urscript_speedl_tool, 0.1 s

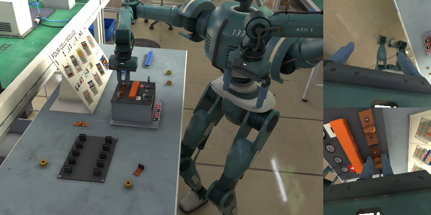R -131 699 1184, 0 100 0, -100 0 9, 21. L 255 494 798, 0 100 0, -64 0 76, 110. Base. Camera 824, 2 57 82, 100 -4 0

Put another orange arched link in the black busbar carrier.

speedl(in_tool([0.000, 0.000, 0.000, 0.00, 0.00, 0.00]), a=5) # right
rq_move(179) # right
speedl(in_tool([0.000, 0.000, 0.000, 0.00, 0.00, 0.00]), a=5) # left
rq_move(0) # left
set_base([0.000, 0.000, 0.00])
